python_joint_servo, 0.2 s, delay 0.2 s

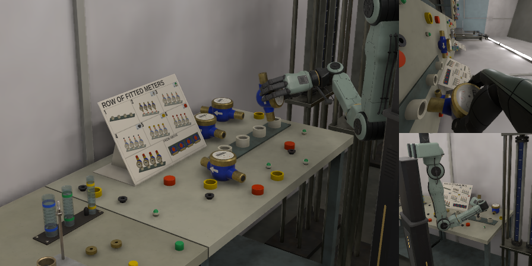R joints 20 -3 116 78 -93 -121, 514 100 168, 71 47 -52, -33 88 35, 75, tips 21 10 148, 28 103 150, 5 105 150, -15 98 146. Torso joints 701. Base. Camera -1325 1573 941, 79 -49 -37, -53 -85 0
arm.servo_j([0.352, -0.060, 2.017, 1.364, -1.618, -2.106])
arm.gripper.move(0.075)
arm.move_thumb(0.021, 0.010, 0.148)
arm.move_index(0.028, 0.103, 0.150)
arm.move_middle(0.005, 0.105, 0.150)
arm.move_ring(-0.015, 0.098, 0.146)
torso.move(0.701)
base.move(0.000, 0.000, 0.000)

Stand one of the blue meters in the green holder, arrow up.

arm.servo_j([0.511, 0.074, 1.738, 1.511, -1.660, -2.392])
arm.gripper.move(0.060)
arm.move_thumb(0.018, 0.050, 0.141)
arm.move_index(0.027, 0.079, 0.147)
arm.move_middle(0.005, 0.092, 0.148)
arm.move_ring(-0.015, 0.095, 0.145)
